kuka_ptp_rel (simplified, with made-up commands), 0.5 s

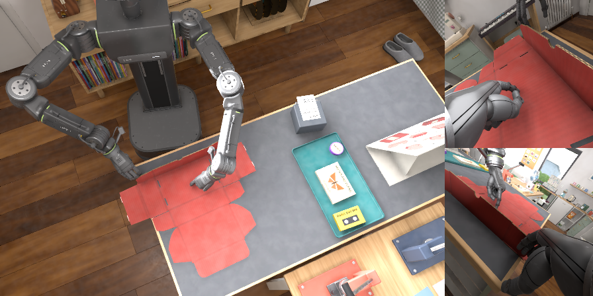R joints 101 44 -117 106 69 -31 53, 540 -92 50, -5 22 -97, 89 45 5, 57, tips 13 5 104, 17 75 105, 3 74 105, -10 75 102, -23 76 91. L joints 87 26 -105 47 127 -65 -52, 628 174 17, -20 9 -98, -40 90 17, 0, tips 28 -66 79, 24 -92 102, 5 -34 54, -9 -32 49, -19 -31 46. Torso joints 686. Base. Camera 1043 146 1440, -35 8 -93, 16 99 3

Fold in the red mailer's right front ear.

R: PTP_REL {A1 -4.13, A2 -8.15, A3 3.95, A4 -15.22, A5 18.10, A6 1.91, A7 -14.63}
R: GRIP(54.1)
R: SET_thumb({thumb_x 0.3, thumb_y -0.3, thumb_z 0.0})
R: SET_index({index_x -0.1, index_y -3.3, index_z 0.1})
R: SET_middle({middle_x 0.1, middle_y -2.5, middle_z 0.0})
R: SET_ring({ring_x 0.0, ring_y -2.4, ring_z 0.0})
L: PTP_REL {A1 0.01, A2 0.06, A3 0.00, A4 0.09, A5 -0.01, A6 0.04, A7 0.02}
